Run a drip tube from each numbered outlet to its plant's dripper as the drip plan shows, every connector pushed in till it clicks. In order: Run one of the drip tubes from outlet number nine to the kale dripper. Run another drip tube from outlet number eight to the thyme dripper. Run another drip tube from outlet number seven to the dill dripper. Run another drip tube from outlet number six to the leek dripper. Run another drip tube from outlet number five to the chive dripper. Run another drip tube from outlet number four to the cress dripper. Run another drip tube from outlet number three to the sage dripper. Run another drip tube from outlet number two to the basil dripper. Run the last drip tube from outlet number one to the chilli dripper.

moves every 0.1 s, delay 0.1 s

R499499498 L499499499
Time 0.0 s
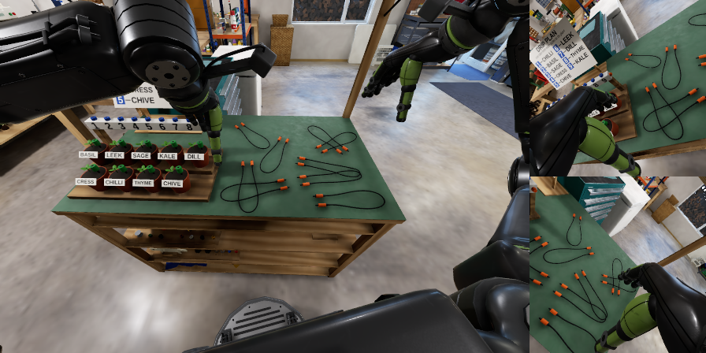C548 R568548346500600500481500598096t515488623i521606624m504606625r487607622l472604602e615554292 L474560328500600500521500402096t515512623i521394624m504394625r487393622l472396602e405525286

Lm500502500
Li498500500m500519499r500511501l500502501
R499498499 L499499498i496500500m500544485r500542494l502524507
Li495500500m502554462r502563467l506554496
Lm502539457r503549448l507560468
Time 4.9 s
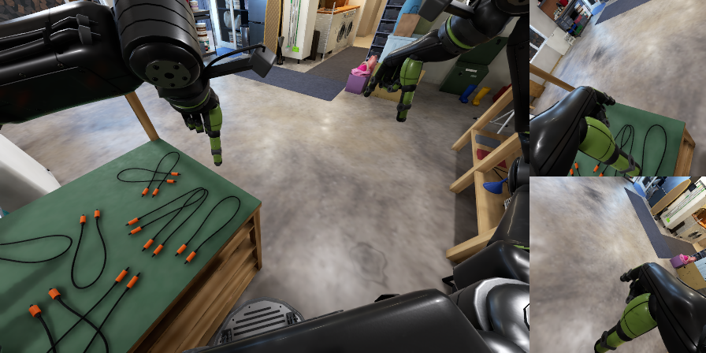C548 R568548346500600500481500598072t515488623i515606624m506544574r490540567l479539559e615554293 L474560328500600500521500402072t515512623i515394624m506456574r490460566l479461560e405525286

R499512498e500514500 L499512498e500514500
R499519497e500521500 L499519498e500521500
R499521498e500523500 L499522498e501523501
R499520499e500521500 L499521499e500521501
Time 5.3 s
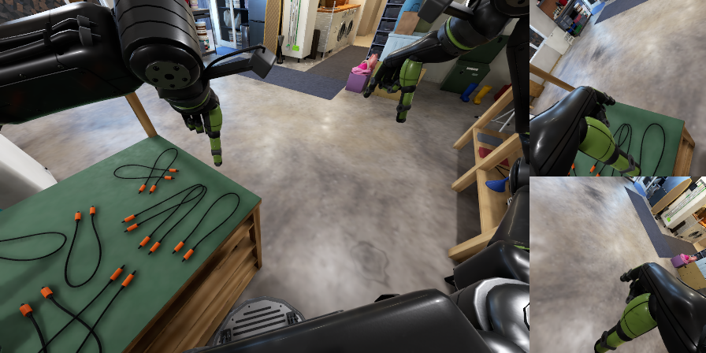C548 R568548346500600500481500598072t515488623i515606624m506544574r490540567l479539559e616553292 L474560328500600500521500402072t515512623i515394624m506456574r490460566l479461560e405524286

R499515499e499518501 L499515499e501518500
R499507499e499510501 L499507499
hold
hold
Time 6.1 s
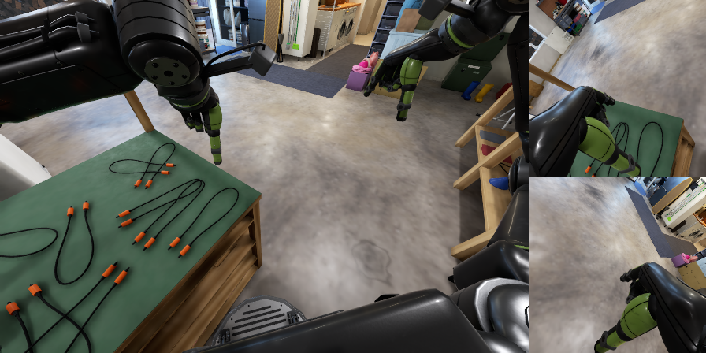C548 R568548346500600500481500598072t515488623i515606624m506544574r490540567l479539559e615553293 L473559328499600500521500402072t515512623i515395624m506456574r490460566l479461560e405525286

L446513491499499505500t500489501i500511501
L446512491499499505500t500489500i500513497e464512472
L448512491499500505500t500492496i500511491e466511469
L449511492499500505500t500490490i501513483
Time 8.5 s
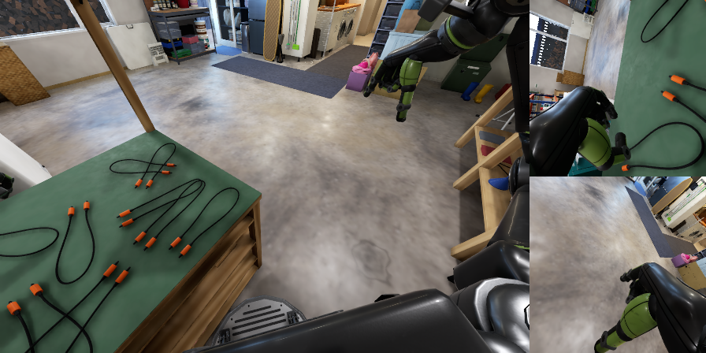C548 R568548346500600500481500598072t515488623i515606624m506544574r490540567l479539559e616554293 L334594309457590488524499403013t517473607i518433608m506457574r490460566l479461560e366553216

L449511492499499505500
L449512493499500505500
L449512493500500505500
L450512493500500506500
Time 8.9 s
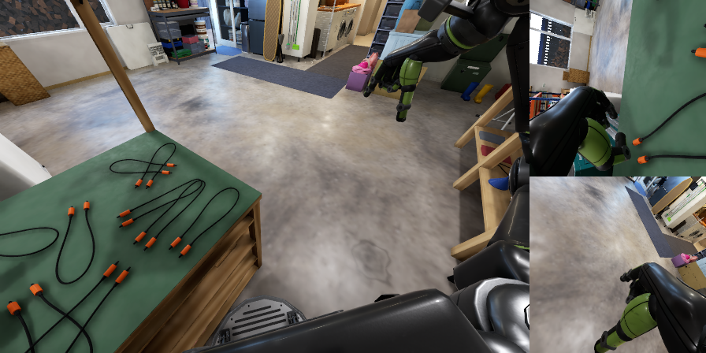C548 R568548346500600500481500598072t515488623i515606624m506544574r490540567l479539559e616554293 L308601305450586487525499403013t517473607i518433608m506457574r490460566l479461560e366554219

Re500500501 L450515493499500506500e499500520
L454519494499499505500e499501525
L466530496500499504500e501506524
L480538498
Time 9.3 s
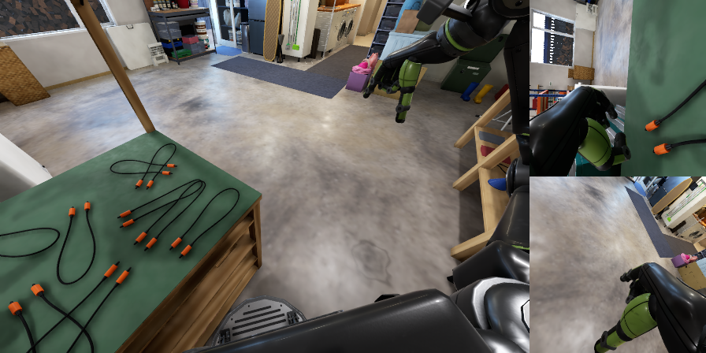C548 R568548346500600500481500598072t515488623i515606624m506544574r490540567l479539559e616554293 L289609303445582485526499403013t517473607i518433608m506457574r490460566l479461560e366555226

L491525499
hold
L502498500
L502498499500500501500
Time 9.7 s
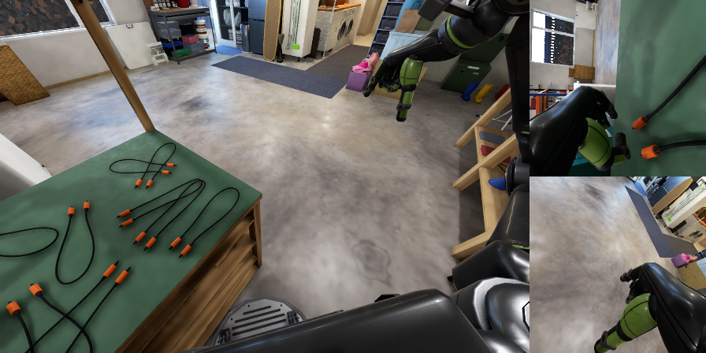C548 R568548346500600500481500598072t515488623i515606624m506544574r490540567l479539559e616554293 L285617302444581485526500403013t517473607i518433608m506457574r490460566l479461560e366558232

hold
hold
hold
hold
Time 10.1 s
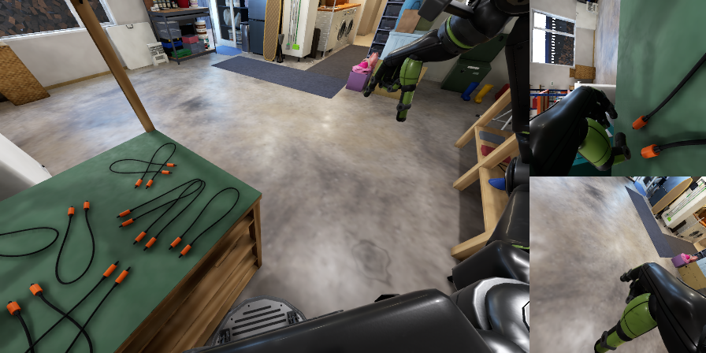C548 R568548346500600500481500598072t515488623i515606624m506544574r490540567l479539559e616554293 L285617302443581485526500403013t517473607i518433608m506457574r490460566l479461560e366558232

L502497500
L503497500
hold
hold
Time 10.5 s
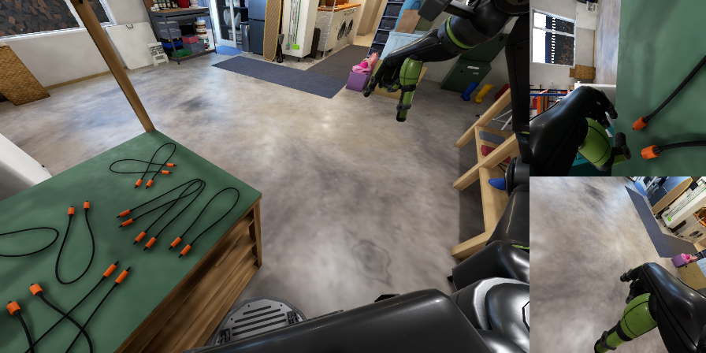C548 R568548346500600500481500598072t515488623i515606624m506544574r490540567l479539559e616554293 L286617302443581485526500403013t517473607i518433608m506457574r490460566l479461560e366558232

hold
L502499499500501499500
L503500499500502499500
L504502499499502499500
L505503499499502499500
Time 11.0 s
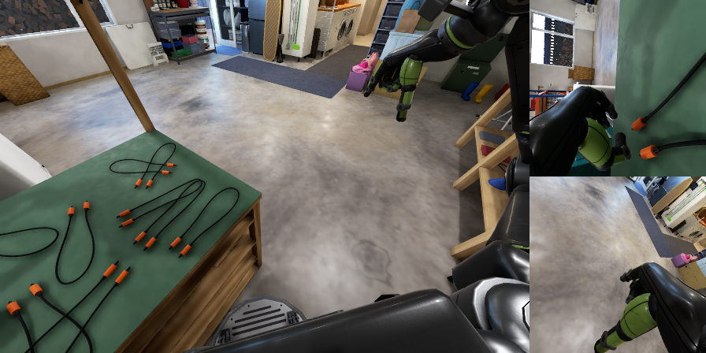C548 R568548346500600500481500598072t515488623i515606624m506544574r490540567l479539559e616554293 L286617302444581485524499403013t517473607i518433608m506457574r490460566l479461560e366558232

L505502499499503498500
L504502498498503498500
L504503498498502499500
L505503499499502499500
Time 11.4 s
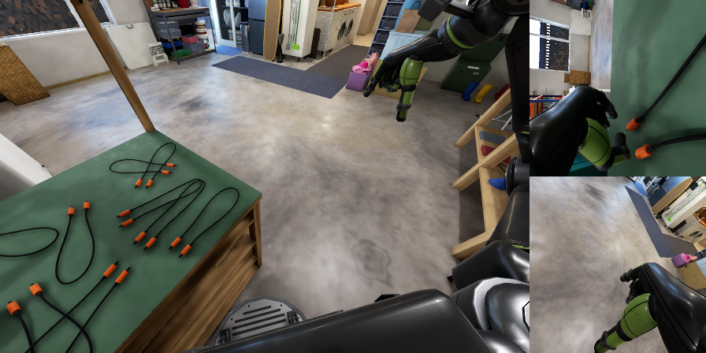C548 R568548346500600500481500598072t515488623i515606624m506544574r490540567l479539559e616554293 L288619302445582486520497402013t517473607i518433608m506457574r490460566l479461560e366558232

L504502499499502498500
L504502499499503498500
L504503500
L502503499499501499500
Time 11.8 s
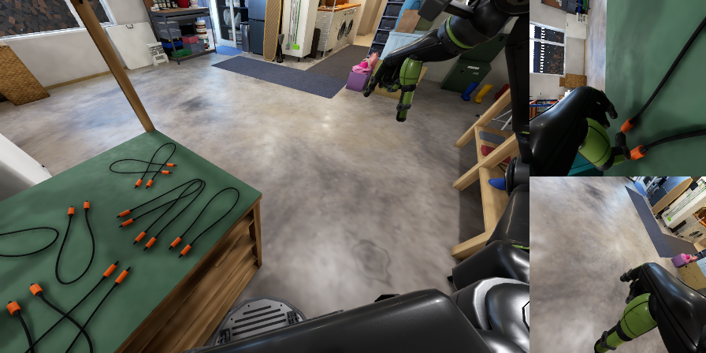C548 R568548346500600500481500598072t515488623i515606624m506544574r490540567l479539559e616554293 L289622302447584486516494402013t517473607i518433608m506457574r490460566l479461560e366559232

L502503500
L501503501
L501502503
L500501504
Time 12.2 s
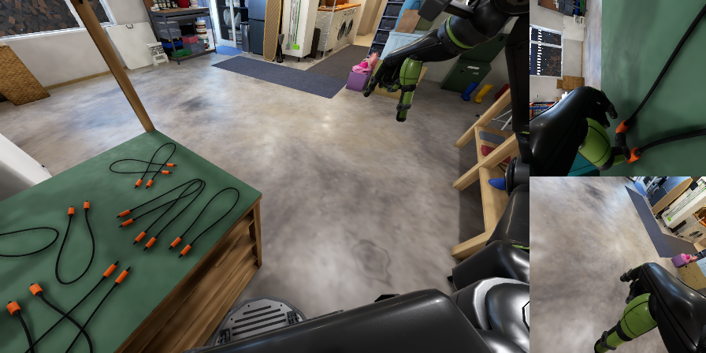C548 R568548346500600500481500598072t515488623i515606624m506544574r490540567l479539559e616554293 L290624303448584486516493401013t517473607i518433608m506457574r490460566l479461560e367560234

L500501504
L500500504
L500500503
L501500501
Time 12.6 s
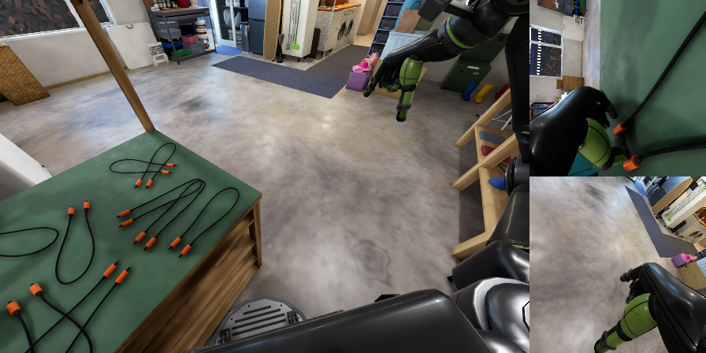C548 R568548346500600500481500598072t515488623i515606624m506544574r490540567l479539559e616554293 L289625305448584486516493401013t517473607i518433608m506457574r490460566l479461560e367561236

L501501500
hold
L501499499
hold
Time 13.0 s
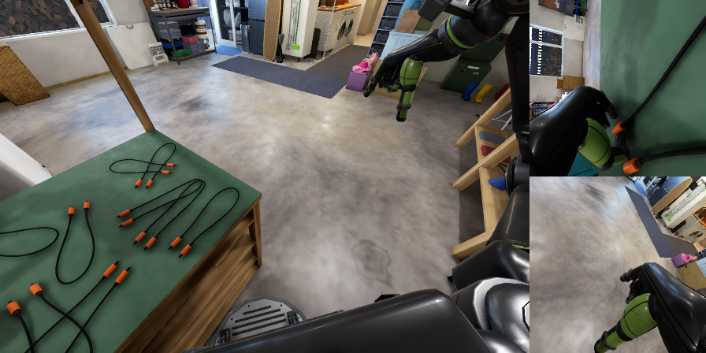C548 R568548346500600500481500598072t515488623i515606624m506544574r490540567l479539559e615554294 L289625305447584486516493401013t517473607i518433607m506457574r490460566l479461560e367561237

hold
Li499499501
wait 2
Lt500499500i500501501
L500500500t500495499i500505500
L500502500t500495500i501505500
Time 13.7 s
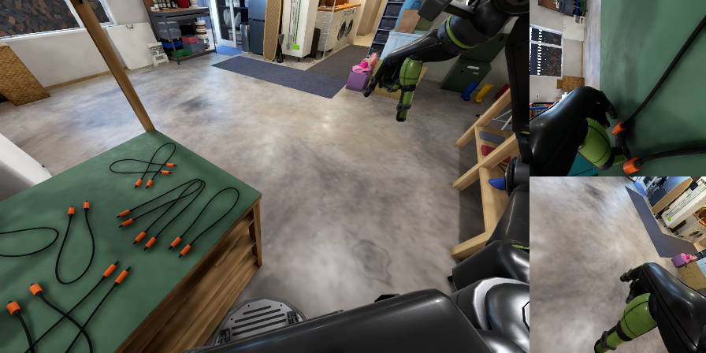C548 R568548346500600500481500598072t515488623i515606624m506544574r490540567l479539559e615554293 L289625305447584486516493401013t517473607i517433608m506457574r490460566l479461560e367561237

Lt500496500i501505500
L501502498i500505500
Lt500499500
Lt500503500i500505501
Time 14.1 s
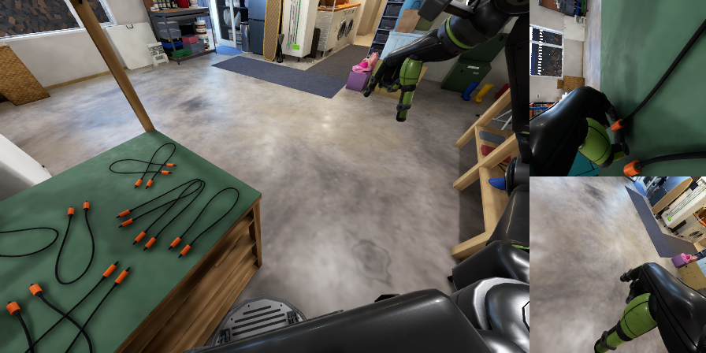C548 R568548346500600500481500598072t515488623i515606624m506544574r490540567l479539559e615554293 L289625306447584486516494401005t517468607i518438607m506457574r490460566l479461560e367561237

L500502497
Li501505500
Li501505500
Lt500501500i501505500
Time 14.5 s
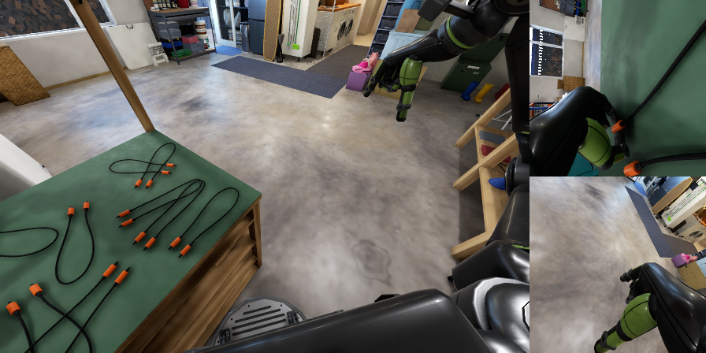C548 R568548346500600500481500598072t515488623i515606624m506544574r490540567l479539559e615554293 L289625306447584486516494401006t517470607i519443608m506457574r490460566l479461560e367561237

Li500505500
Lt500499500i500501500
Lt500496499i500502499m500500499r500500499l500500499
Lt501493497i501504497m500500497r500500497l500500497
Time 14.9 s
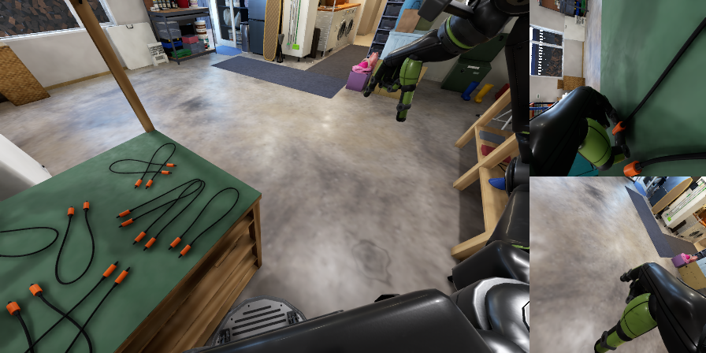C548 R568548346500600500481500598072t515488623i515606624m506544574r490540567l479539559e615554293 L289625306447584486516494401005t517471607i519446608m506457574r490460566l479461560e367561237

Lt501492496i502507496l501500497
Lm500500497r500500497
L500503498t500495497i501508496m500500497r500500497l501499498
Lm500500497l501500498
